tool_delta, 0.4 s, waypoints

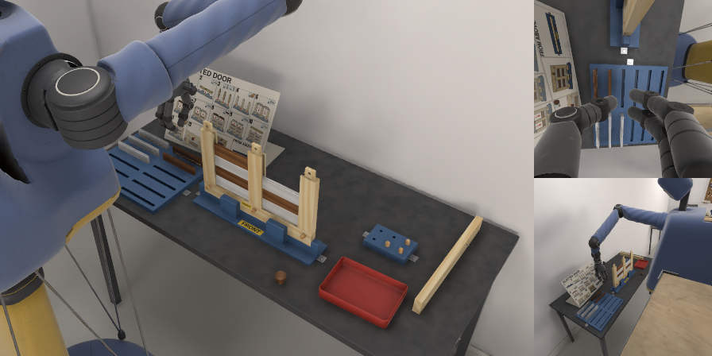R -290 1115 1615, -5 99 -9, -62 -10 -78, 16, tips 0 -20 177, 15 19 178, -15 18 178. Base. Camera 1331, 0 64 77, 100 0 0

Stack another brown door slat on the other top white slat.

R437460648503499497501t500500500i500501500m500500500 B500500500
